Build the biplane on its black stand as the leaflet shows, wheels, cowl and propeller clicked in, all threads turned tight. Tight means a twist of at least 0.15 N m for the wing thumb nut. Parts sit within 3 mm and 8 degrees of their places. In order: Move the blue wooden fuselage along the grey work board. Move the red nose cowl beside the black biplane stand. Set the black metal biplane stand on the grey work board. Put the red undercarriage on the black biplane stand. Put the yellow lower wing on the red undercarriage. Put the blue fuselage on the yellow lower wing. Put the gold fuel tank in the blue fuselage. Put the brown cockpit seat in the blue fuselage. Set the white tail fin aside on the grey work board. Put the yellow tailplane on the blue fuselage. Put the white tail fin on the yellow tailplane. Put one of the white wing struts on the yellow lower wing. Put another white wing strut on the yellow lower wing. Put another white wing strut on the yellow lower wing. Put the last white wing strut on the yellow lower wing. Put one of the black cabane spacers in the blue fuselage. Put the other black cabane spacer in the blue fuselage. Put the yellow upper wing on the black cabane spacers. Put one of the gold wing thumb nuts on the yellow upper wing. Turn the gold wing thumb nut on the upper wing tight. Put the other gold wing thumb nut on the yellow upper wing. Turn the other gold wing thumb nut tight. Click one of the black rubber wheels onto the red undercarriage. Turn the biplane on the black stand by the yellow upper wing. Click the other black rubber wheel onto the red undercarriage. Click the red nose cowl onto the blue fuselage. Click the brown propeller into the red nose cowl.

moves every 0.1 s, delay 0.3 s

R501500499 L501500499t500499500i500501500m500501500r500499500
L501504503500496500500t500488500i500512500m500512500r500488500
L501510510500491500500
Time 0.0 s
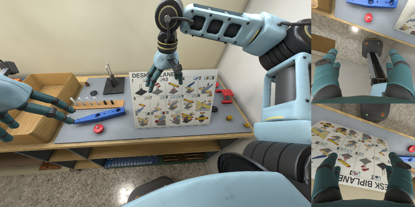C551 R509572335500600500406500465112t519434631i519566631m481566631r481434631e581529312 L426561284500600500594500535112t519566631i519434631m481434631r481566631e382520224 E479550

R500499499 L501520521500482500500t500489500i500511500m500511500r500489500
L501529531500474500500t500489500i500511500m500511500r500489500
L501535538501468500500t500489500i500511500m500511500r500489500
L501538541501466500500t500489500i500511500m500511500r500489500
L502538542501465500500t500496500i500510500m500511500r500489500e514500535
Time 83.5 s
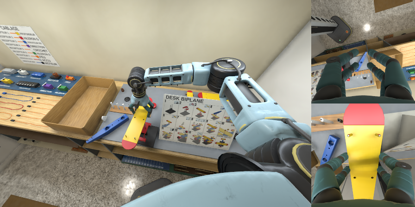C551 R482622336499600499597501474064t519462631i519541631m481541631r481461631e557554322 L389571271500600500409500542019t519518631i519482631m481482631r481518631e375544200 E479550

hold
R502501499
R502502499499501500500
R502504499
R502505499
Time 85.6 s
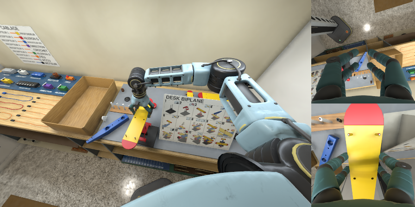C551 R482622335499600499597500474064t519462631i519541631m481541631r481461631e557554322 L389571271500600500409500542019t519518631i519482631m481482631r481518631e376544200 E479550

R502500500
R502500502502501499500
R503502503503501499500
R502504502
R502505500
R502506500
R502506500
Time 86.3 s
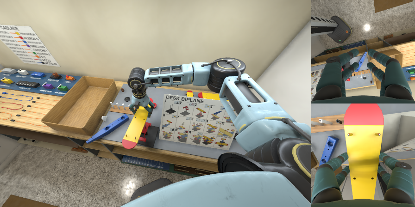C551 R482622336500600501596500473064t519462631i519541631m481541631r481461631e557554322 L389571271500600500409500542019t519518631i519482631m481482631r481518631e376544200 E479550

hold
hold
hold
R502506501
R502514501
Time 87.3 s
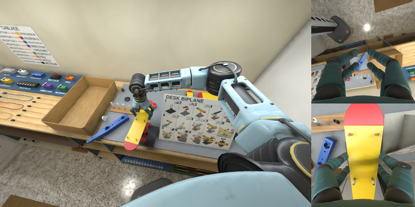C550 R483632337501600502596500473064t519462631i519541631m481541631r481461631e556559323 L389571271500600500409500542019t519518631i519482631m481482631r481518631e376543201 E479550

R502529502
R502522502
R502516502
R502509502
hold
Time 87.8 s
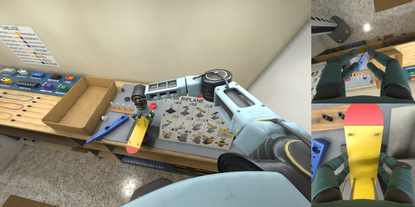C550 R483645337501600502596500473064t519462631i519541631m481541631r481461631e553565322 L389571271500600500409500542019t519518631i519482631m481482631r481518631e376543201 E479550

Rt500518498i499469494m499470494r499529493
hold
hold
R501500500500500500500i499469494m499469494r499529494
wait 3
R501499500500500500500
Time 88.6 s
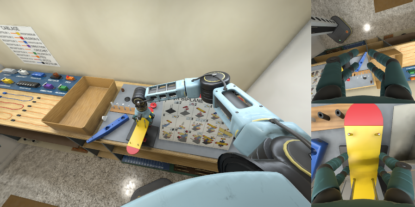C550 R483647337501600502596500473064t519461631i519541631m481541631r481461631e553566322 L389571271500600500409500542019t519518631i519482631m481482631r481518631e376543201 E479550

hold
hold
hold
hold
hold
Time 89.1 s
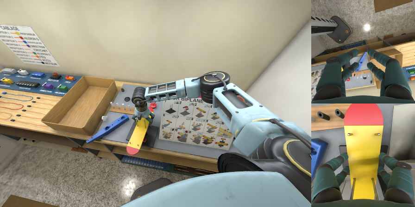C551 R482647336501600501596500473064t519461631i519541631m481541631r481461631e553566321 L389571271500600500409500542019t519518631i519482631m481482631r481518631e376543201 E479550

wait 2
Rt500515499i499475496m499475496r499523496
Rt500506500i500490500m500490500r500509500
Rt500499500i500501500m500501500r500499500
Rt500497500i500503500m500503500r500497500
Rt500495500i500504500m500504500r500495500
Rt500489500i500510500m500510500r500489500
Rt500491500i500508500m500508500r500491500
Rt500495500i500503500m500504500r500495500
hold
Rm500499500
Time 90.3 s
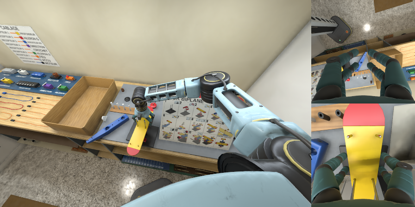C551 R482647336501600501596500473080t519452631i519549631m481549631r481453631e553566321 L389571271500600500409500542019t519518631i519482631m481482631r481518631e376544200 E479550

hold
hold
R502488500501500500500 L506508507500501500500t500511500i500489500m500490500r500511500
R502476501 L512518517500503500500t500520500i500480500m500480500r500520500
R502470501 L520531529500505500500
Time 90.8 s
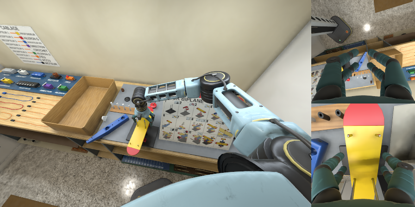C551 R482647336501600501596500473084t519450631i519550631m481551631r481450631e553566321 L389571271500600500409500542019t519518631i519482631m481482631r481518631e376544200 E479550

R502474500501499500500 L525541539500507500500
R502483500 L529548545501508500500
R501492499500500500500 L530550546501508500500
L530550546501508500500e505491552
L530550546501508500500i500499500r500501500e509494556
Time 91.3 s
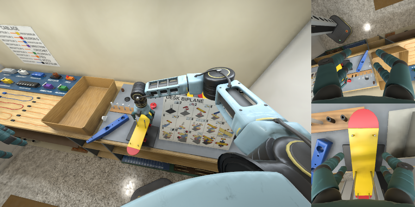C550 R483638337501600503596500473084t519450631i519550631m481550631r481450631e555562322 L394580280500600499412500547056t519537631i519465631m481464631r481536631e375541208 E479550

L530550546502508500500e513498558
L530551546502508500500
L530551546502508500500
L530550547502509500500
L530550547502508500500
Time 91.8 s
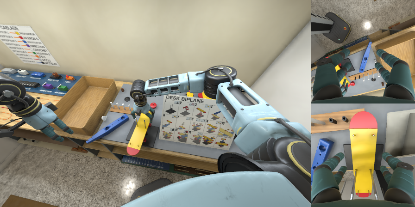C551 R483636336501600503596500473084t519450631i519550631m481550631r481450631e555561322 L407602300500600499418501557059t519538631i519463631m481462631r481538631e378537230 E479550

L530550547502508500500
L530551547501508500500
L529550545502508500500
L526547539502507500500
L521543531502506500500
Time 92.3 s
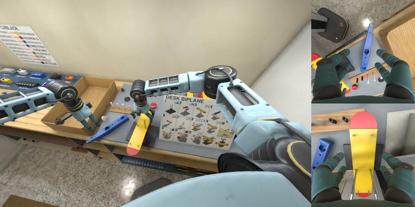C551 R483636336501600503596500473084t519450631i519550631m481550631r481450631e555561321 L420627323500600499426501568059t519538631i519462631m481462631r481538631e393547259 E479550

L513535519
L506527508
L501516502
hold
hold
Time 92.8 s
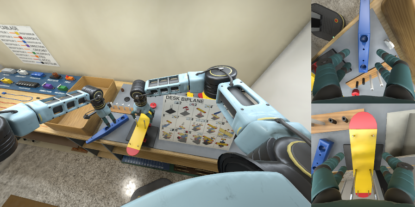C551 R483636336501600503596500473084t519450631i519550631m481550631r481450631e555561321 L429646337500600499433501574059t519538631i519462631m481462631r481538631e407560271 E479550

hold
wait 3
R499499499 L500499498
hold
hold
hold
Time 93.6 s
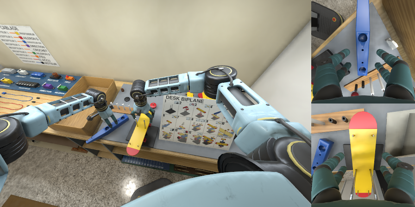C551 R483636336501600503596500473084t519450631i519550631m481550631r481450631e555561321 L429649337500600500433500574059t519538631i519462631m481462631r481538631e408562271 E479550

hold
L500508498
L500518498
L500528498
L501531498500501500500
L502528498
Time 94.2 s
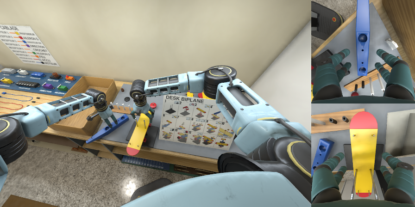C551 R482636336501600503596500473084t519450631i519550631m481550631r481450631e555561321 L429651337500600500433500574059t519538631i519462631m481462631r481538631e409563271 E479550

R501500499 L501521498
L501511498
L500504498
hold
hold
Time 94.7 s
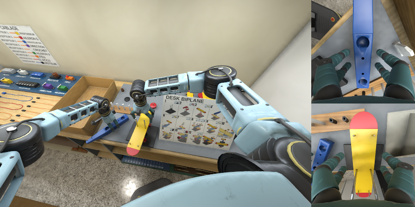C551 R482636336501600503596500473084t519450631i519550631m481550631r481450631e555561321 L429663337500600499433501575059t519538631i519462631m481462631r481538631e413570272 E479550

hold
Lt500488500i500512500m500512500r500488500
hold
Lt500488500i500512500m500512500r500488500
Lt500496500i500507499m500507499r500493499
Lt500485495i500524492m500524492r500476492
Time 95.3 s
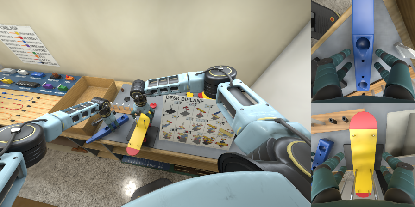C551 R482636336501600503596500473084t519450631i519550631m481550631r481450631e555561321 L429663337500600500433500575043t519529631i519470631m481469631r481530631e413571272 E479550

Lt500472488i500541479m500541479r500460479
Lt500467483i500547470m500547471r500453471
Lt500469485i500546472m500545472r500455473
Lt500471486m500545473r500457474
Li500545473
Lm500544474r500458475
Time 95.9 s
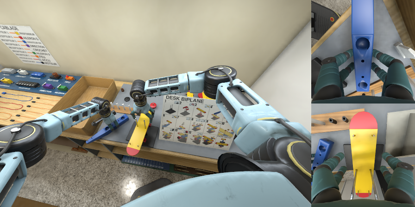C551 R482636336501600503596500473084t519450631i519550631m481550631r481450631e555561321 L429663337500600500433500575033t519524630i519475631m481475631r481524630e414571272 E479550

hold
hold
Lt500472487i500544474r500458476
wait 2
R506487498501497500500 L501486498
R513472498502495500500 L502471498500501500500
R523453498503492499500 L508452495500505500500
R531439497504489498500 L516438491500510500500
R535430497504487498500 L522430487500515500500e482455495
R537427497504487497500 L526428486500517500500
R537426498504487497500 L527429485500518500500
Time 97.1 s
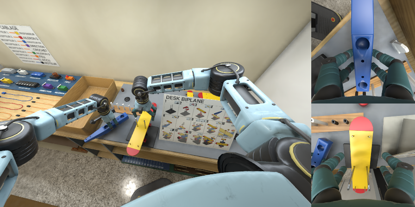C551 R488626336501600505598500480084t519450631i519550631m481550631r481450631e563554321 L431653336500600500436500577033t519524630i519474631m481475631r481524630e408561270 E479550

R536427498504487496500 L527429486499518500500
R536427498504486496500 L527430485499519500500
R536427498503486496500 L528432485499520500500
R538428497503486495500e525474483 L535442481499524500500
R542432496502484495500e525480482 L542457478499529500500
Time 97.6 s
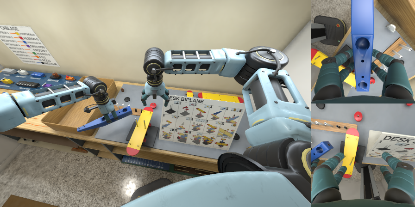C551 R503594336502599513600498500084t519450631i519550631m481550631r481450631e579541316 L442622331500600501458499591033t519523630i519474631m481475631r481524630e402544268 E479550

R553448496499479495500e534491477 L547480476499532500500
R564467496495473496500 L548499476499533500500
R572491496492469497500 L545512478499531500500
R573507496490467498500 L539517481500526500500
R567515496490469499500 L526519486500517500500e513506509
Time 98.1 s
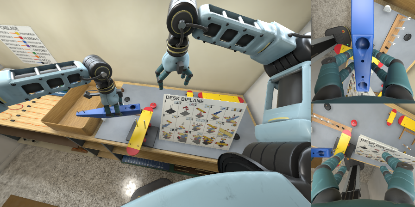C551 R522566335504599516596492526084t519450631i519550631m481550631r481450631e594535307 L459603323500600500497500600033t519523630i519474631m481475631r481524630e407536269 E479550

R557515496490473499500 L513519492500509500500
R543511496493479500500 L503513495
R530508497495485500500 L499506498500501499500
R516504497
R507501498499496499500
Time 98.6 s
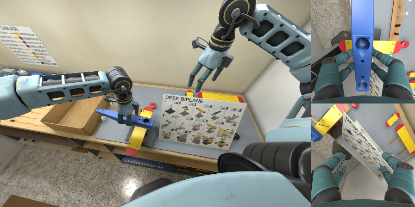C551 R550569333500600504575498566084t519450631i519550631m481550631r481450631e609545291 L471611317499600500527500596033t519523630i519474631m481475631r481524630e410539273 E479550

R502500498 L500499498
hold
hold
hold
hold
